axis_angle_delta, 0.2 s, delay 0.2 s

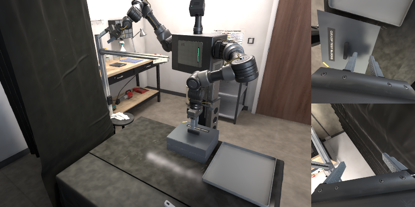R 528 -471 657, 60 -62 -50, 80 44 41, 110. L 421 291 207, 0 0 -100, 97 25 0, 36. Base. Camera 1201 874 815, -58 -69 -43, -75 66 -4

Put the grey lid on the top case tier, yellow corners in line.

done
